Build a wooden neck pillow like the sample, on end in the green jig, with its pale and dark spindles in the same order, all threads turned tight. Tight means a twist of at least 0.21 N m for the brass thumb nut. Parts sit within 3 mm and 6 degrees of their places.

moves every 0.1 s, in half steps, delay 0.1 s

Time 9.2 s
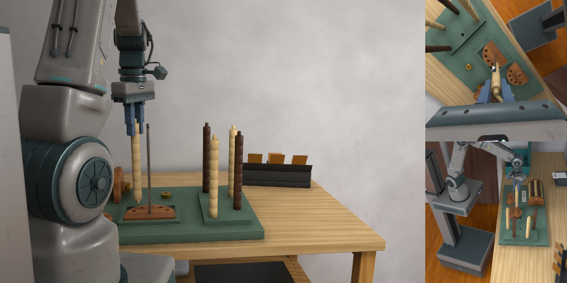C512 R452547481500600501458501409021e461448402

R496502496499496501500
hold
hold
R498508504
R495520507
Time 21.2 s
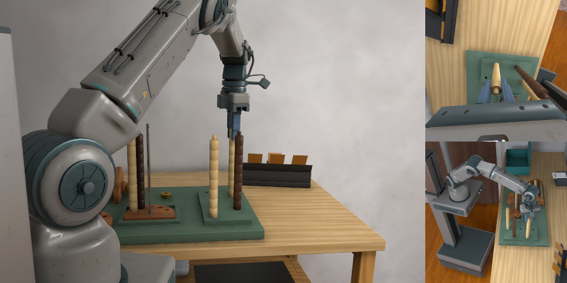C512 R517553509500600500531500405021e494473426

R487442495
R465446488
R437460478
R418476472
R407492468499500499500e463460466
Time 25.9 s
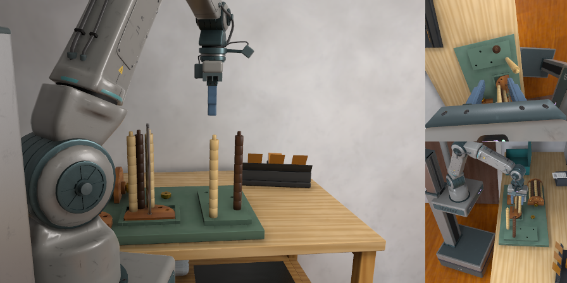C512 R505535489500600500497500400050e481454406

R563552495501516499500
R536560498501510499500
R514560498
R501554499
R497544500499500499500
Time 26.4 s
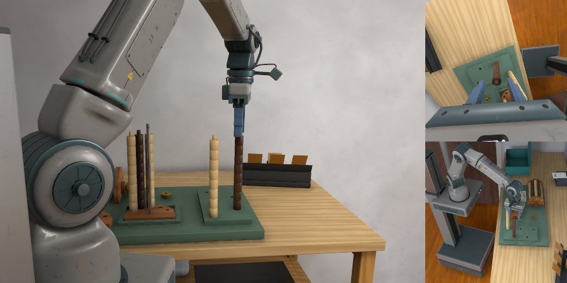C512 R520550487500600500485500401050e489460410

R499530501
R500514500
hold
hold
hold
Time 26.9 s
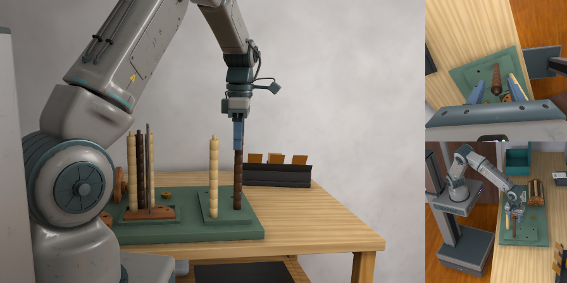C512 R519556487500600500485500401050e490461412

R500500500500500500460
R501500499500500500460
R500500500500500500462
hold
R500488500
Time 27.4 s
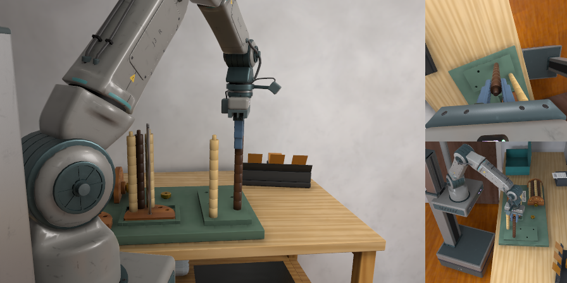C512 R519556487500600500485500401021e490461412

R500470500
R494450500
R484438501
R459444502
R426464502
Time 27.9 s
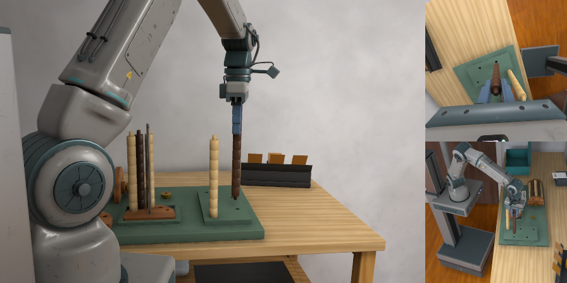C512 R517545487500600500485500401021e487458409

R404484504
R395498503
R395510503
R397518502
R399522502
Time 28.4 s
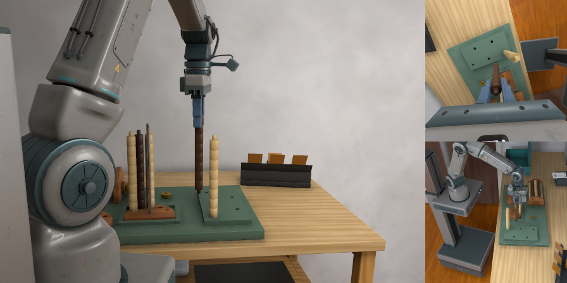C512 R491543488501600500485500401021e476453406

R402524502
R418520502
R442514501
R466508501
R487504501
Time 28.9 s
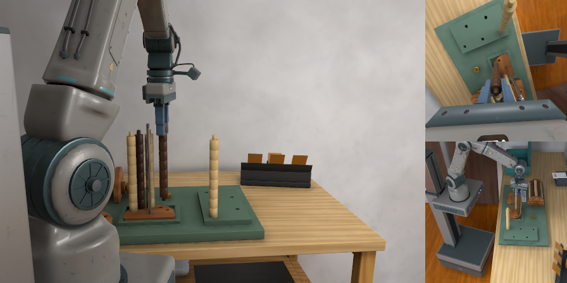C512 R469548488501600500485500401021e469452407

hold
hold
hold
R496508501
R494518500
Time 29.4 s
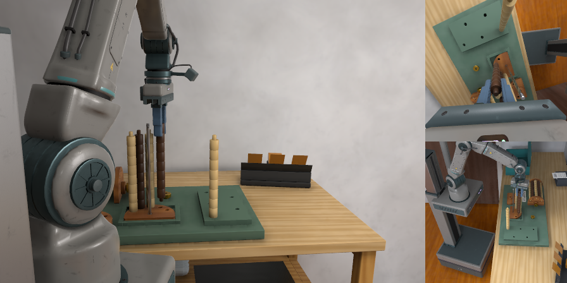C512 R468549488500600500485500401021e469452408

R496524498
R499524499501500501500
R501522499
R501518499
hold
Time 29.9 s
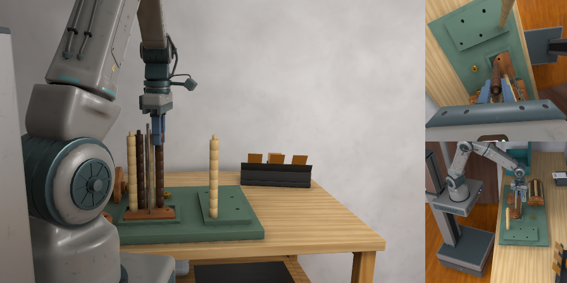C512 R468555488500600500485500401021e469453410

R499504499
hold
R500500500
R500500500500500500512
hold
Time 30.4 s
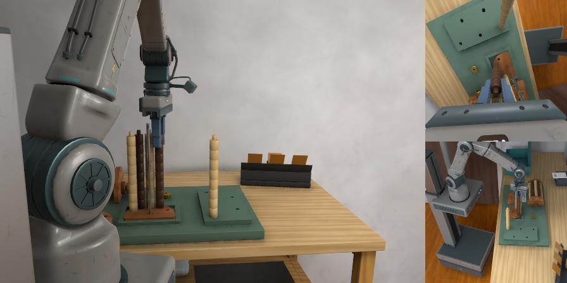C512 R468556488500600500485500401029e469453410

hold
hold
R500496500
R500478500
R500458500
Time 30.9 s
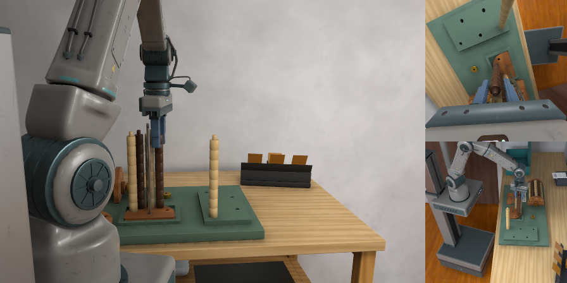C512 R468554488500600501485500401033e469453409

R503440497
R510432496500502500517
R536436489499510501500
R566444481499522501500
R589462468500532500500
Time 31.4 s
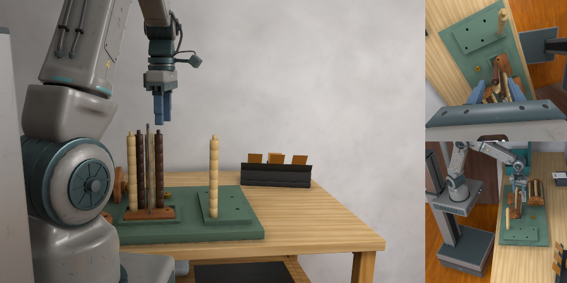C512 R475537486500600500477500403050e468449402

R598482460500536500500
R597504458500538500500
R593524459500538500500
R572544467500532500500
R549558477499522499500e528508507
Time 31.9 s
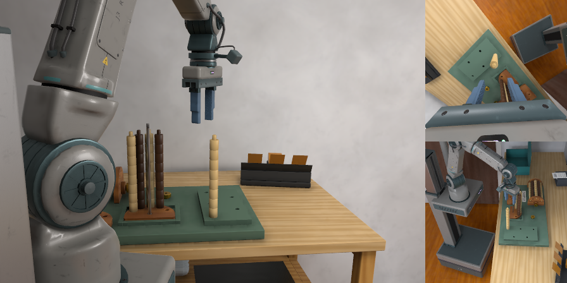C512 R498538476500600501448500415050e471448397

R526562490499512499500
R509558498
R499550501
R497540500
R500524500
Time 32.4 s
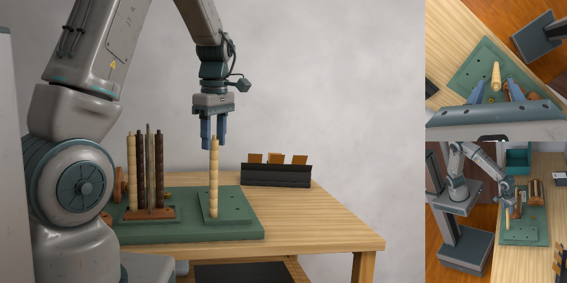C512 R503555474500600500442500419050e477451402

hold
R500500500
hold
R500500500500500500460
R500500500500500500460
R500500500500500500462
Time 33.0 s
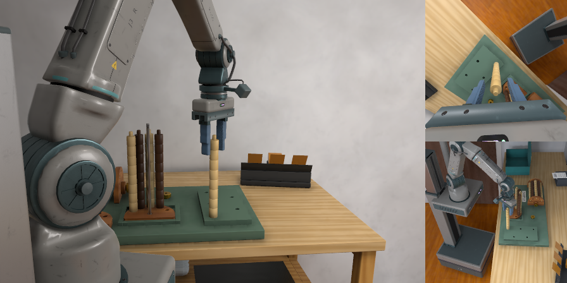C512 R503556474500600500442500419023e477452402

hold
R500496500
R501476499
R499456499
R487446504
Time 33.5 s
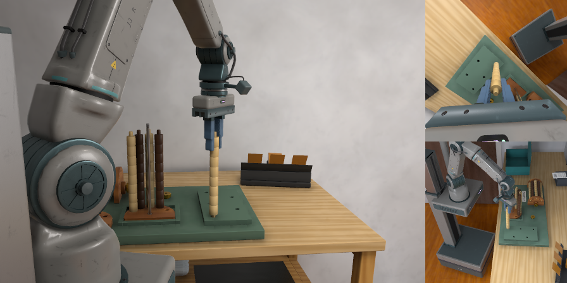C512 R503551474500600500441500419021e476450400

R468448510
R437464522
R409484531
R399508535
R403522533
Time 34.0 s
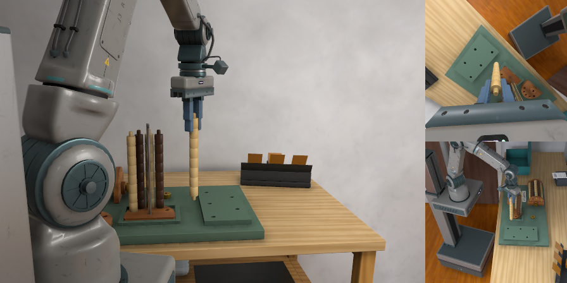C512 R488543479500600500442500419021e470449399

R426526526
R451522517
R477512507
hold
hold
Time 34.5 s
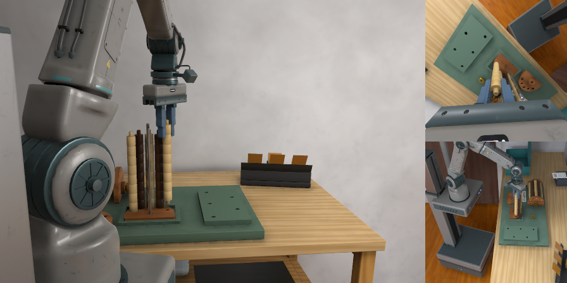C512 R473549484500600500442500419021e468450404

hold
R499510501
R494520503
R494526503
R499524501
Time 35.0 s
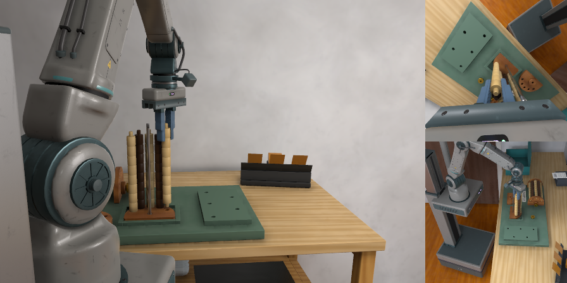C512 R472551484500600500442500419021e468451406

R501522499
R502518496
R500510497
hold
hold
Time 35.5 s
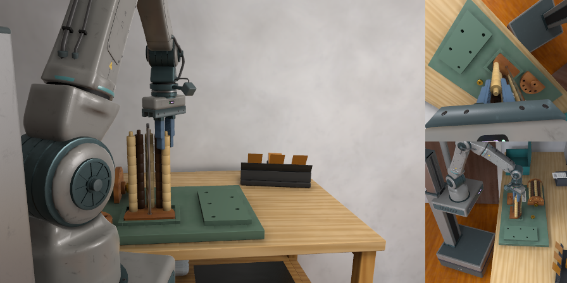C512 R472556484500600501442501419021e469452407

R500502500499500501512
hold
hold
hold
R500496500
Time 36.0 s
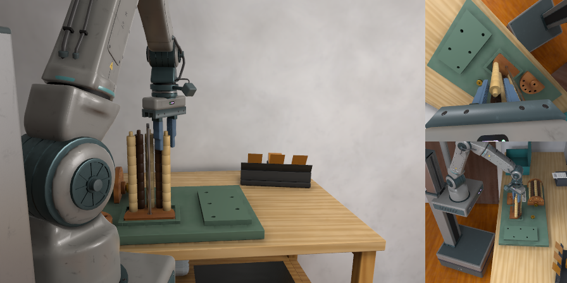C512 R472556484500600500442500419033e469452408

R500480500
R500460500
R501444499
R502438493500500500525
R501446475500502500500
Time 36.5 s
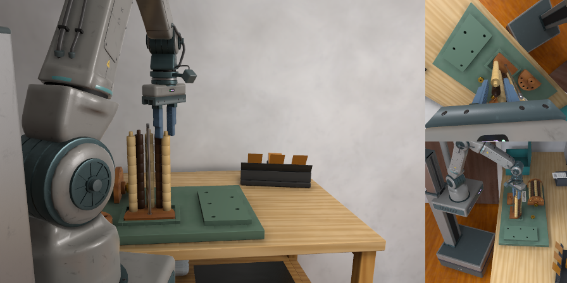C512 R473545483500600500441500419044e467449403

R498460453500504500500
R481482434500508500500
R460506423500512500500
R441528429500516500500
R429542443500518500500
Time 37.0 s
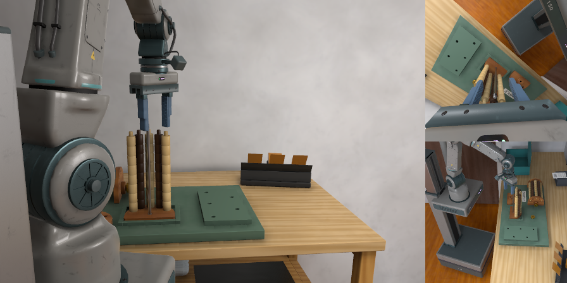C512 R467541468500600501436500424058e460445390

R426554459497518500500
R422560471497520500500
R423564483499522501500
R425566492501522501500
R429572502501520501500
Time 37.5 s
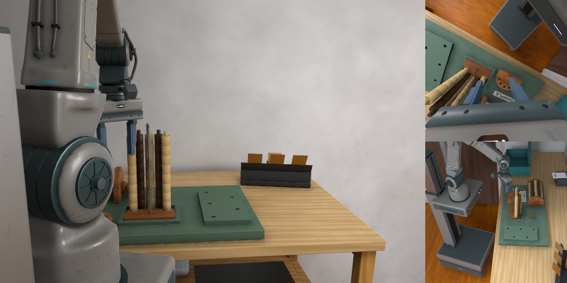C512 R446557459500600500422500437058e456444388

R431576511500520500500
R437578517499520501500
R442580520501518501500
R454584520501516501500
R465582518500514500500
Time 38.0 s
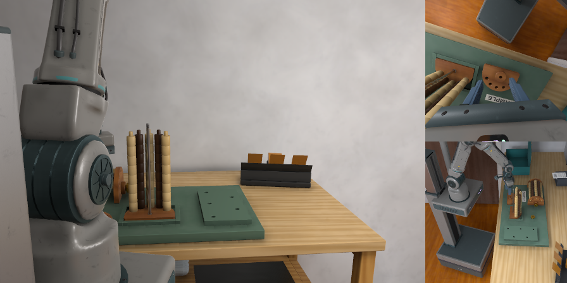C512 R429578462500600500412500452058e454451409

R481564512
R493544504501504501500
R500522500
hold
hold
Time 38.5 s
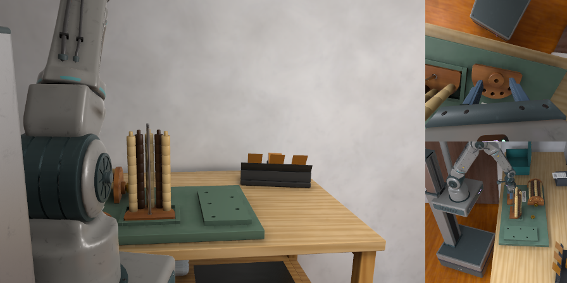C512 R426592464500600500410500457058e450458422

hold
R499510501
R497522503
R499526501
R499522499
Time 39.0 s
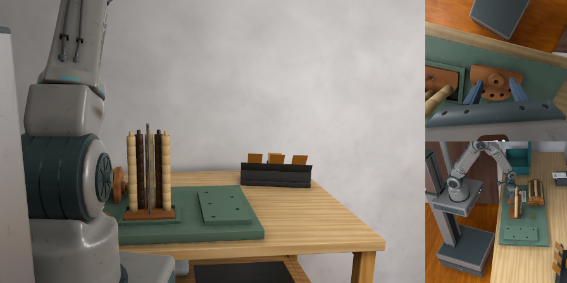C512 R425595465500600500410500457058e449460425

R500514500
hold
R500500500
R501498499500500500460
R500500500500500500460
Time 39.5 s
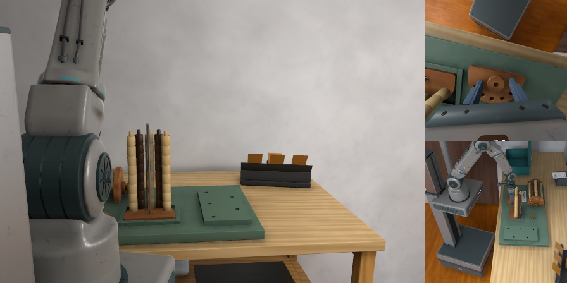C512 R425597464500600500410500457058e448461427

R500500500500500500460
R500500500500500500490
R500500500500500500490
R500500500500500500490
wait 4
R500478500
R500452500
R501422501
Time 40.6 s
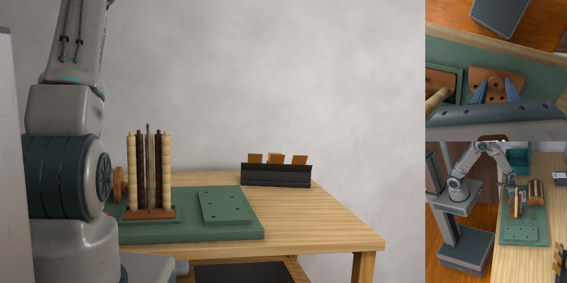C512 R425595465500600500410500457037e449460425

R501400504
R500390508
R498390510
R499392514
R503392519
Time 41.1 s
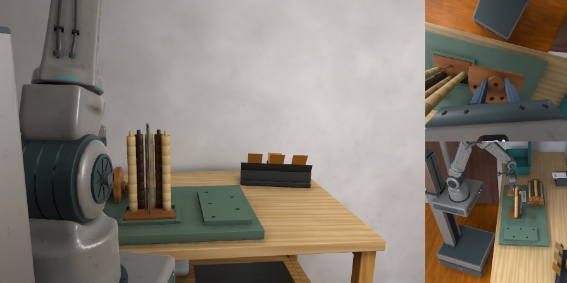C512 R425566467500600500410500457037e452449404

R512392522
R523394522
R538402527
R555414531499502499500
R573432536
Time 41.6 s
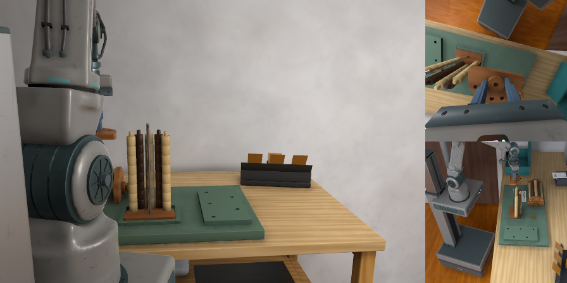C512 R431538474499600500410500457037e453445394

R587452537500502500500
R597476536
R595494533
R575506524
R549510515
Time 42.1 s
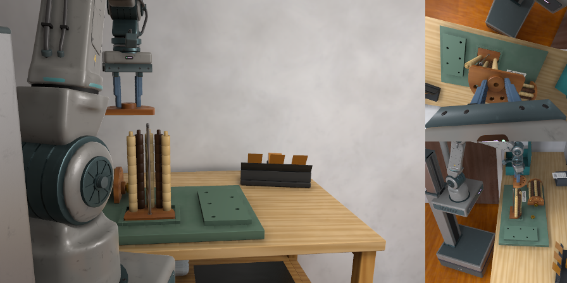C512 R453530482499600500409499458037e458447397

R524506508
hold
R500500500
hold
R500500497
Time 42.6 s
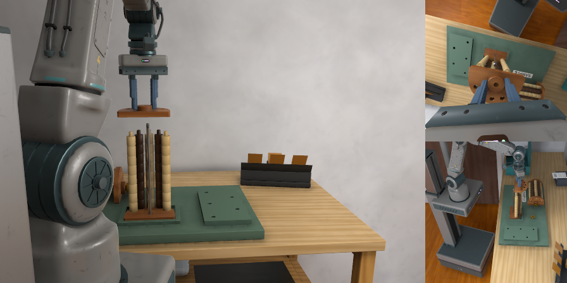C512 R460531485500600500409500458037e460447400

R506500483
R512500468
R515500462503502500500
R513504469
R508510482
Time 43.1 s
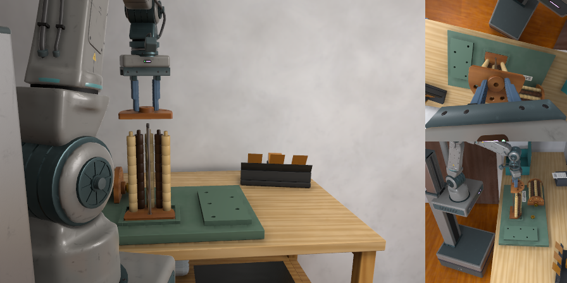C512 R462532478500600501409500459037e459445393

R505514493
R503522497
R501530499
R500532500
R500528500
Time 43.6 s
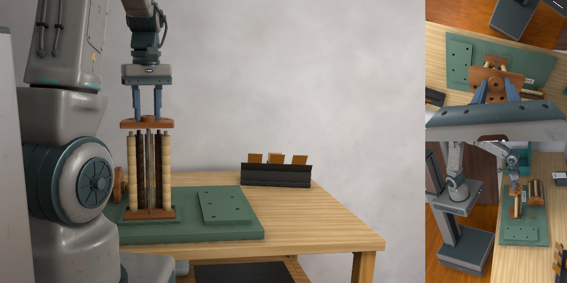C512 R463537476500600501409500459037e459445393

R500522500
R500518500
R500516500
R499512501
R499506501
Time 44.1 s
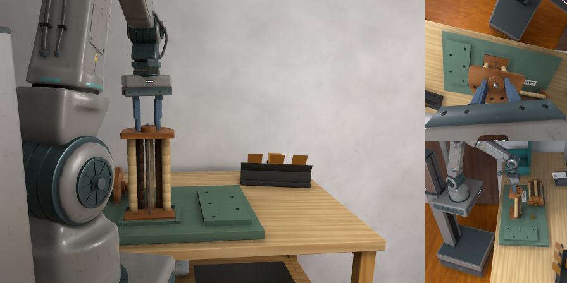C512 R463543477500600501409500459037e460446396

hold
hold
R501500499500500500513
hold
R500500500
hold
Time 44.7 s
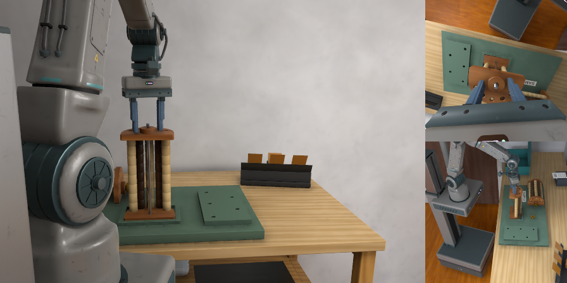C512 R463544477500600501409500459050e460446396

R499498499
R499480499
R500460503500498500496
R502450517500486500500
R504452537500470500500
R504474567499452499500e529520552
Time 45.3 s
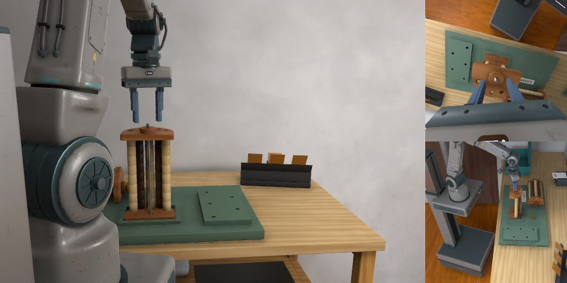C512 R463536478500600501411500455046e459446395

R505500589499438499500
R509526597500428500500
R508544592500420500500
R509560584500414500500
R509572575501412499500
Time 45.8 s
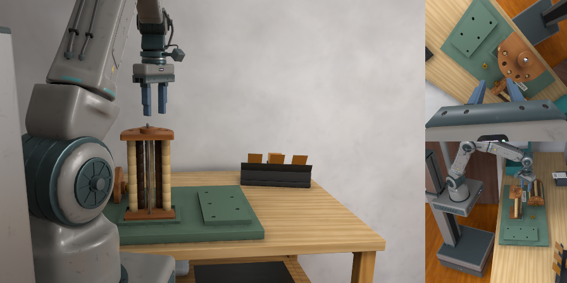C512 R464538500500600500451499413046e468455415

R508584566503410500500
R507590553503408500500
R508598536501410499500
R509602522501412499500
R507604505501416499500
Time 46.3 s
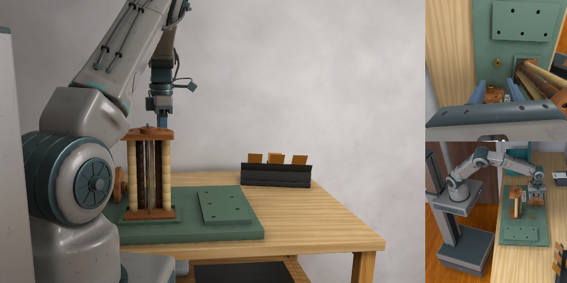C512 R466561516500600499533500406046e478472434

R507602493501422499500
R506600486501432499500
R504592486501444501500
R503572492500464500500
R503548497500482500500
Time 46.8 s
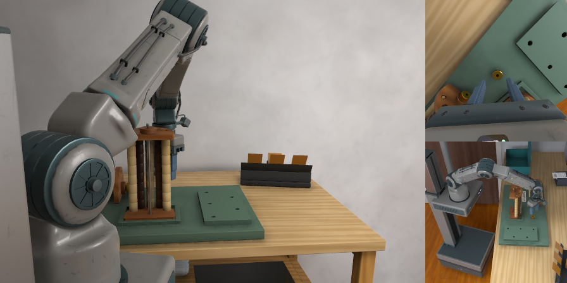C512 R468588515500600500586500448046e486484441

R499524499
hold
R500498500
hold
R500502500
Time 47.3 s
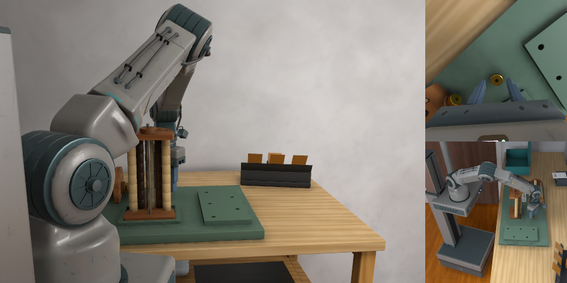C512 R468595514500600500589500455046e487488442

R500512500
R500522497500498500500
R500526497
R500524500
R499514501
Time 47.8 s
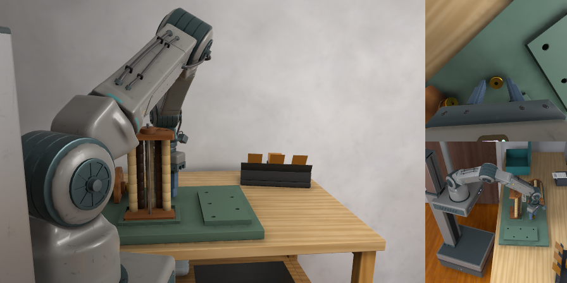C512 R468600514500600500590500456046e488490444

R500504500
hold
R501500499501500499460
R500500500500500500460
R500498500500500500469
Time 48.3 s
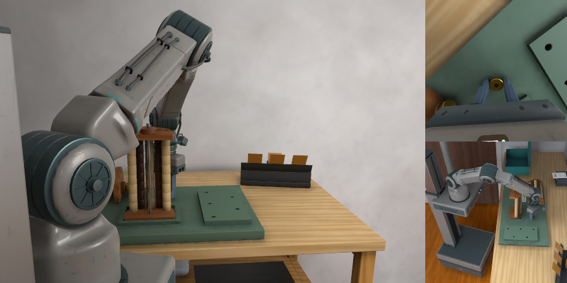C512 R468601514500600500590500456028e487490444

hold
hold
hold
R500478500
R500452500
R500422497
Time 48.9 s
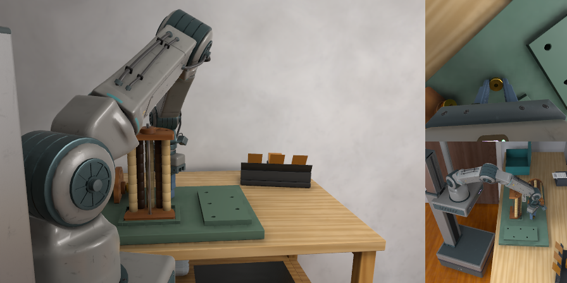C512 R468598514500600500590500456028e487488442

R497404497500498500500
R497392494500496500500
R499390493500494500500e500456462
R496392487499494501500
R495394480499496501500
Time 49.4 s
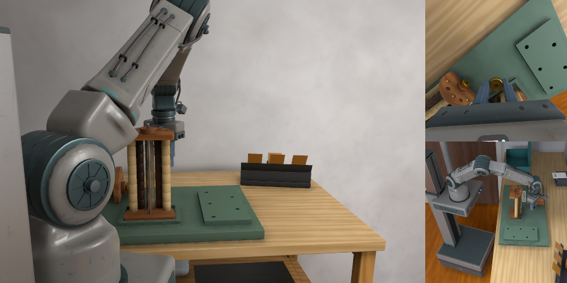C512 R468573513500600501591500459028e487477434

R490394471500496500500
R489398461499496499500
R488404448
R486412437
R484426423
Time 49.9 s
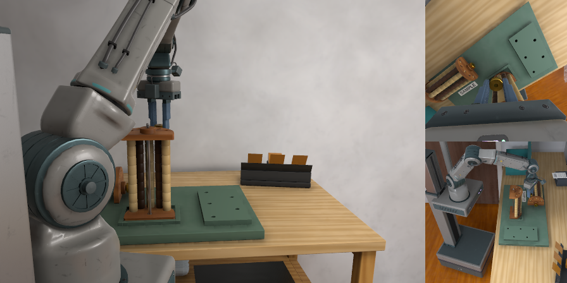C512 R465545504500600500592500462028e483463420

R480444413
R479470406
R479494406
R484510426
R491516451
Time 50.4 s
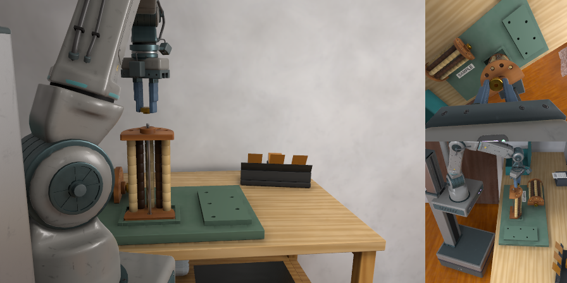C512 R461533481500600501592500462028e473449397

R497512479
R502502493
hold
hold
R508502509
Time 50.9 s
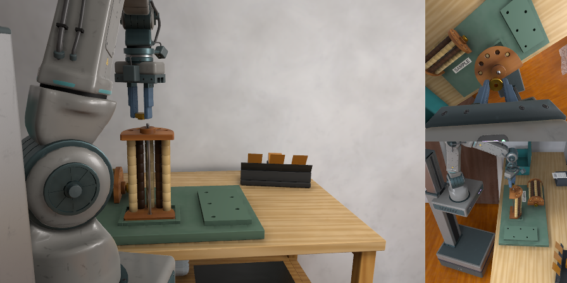C512 R460535474500600500592500461028e469446391

R516502515
R516508515
R511510509
R504512504
R501512501
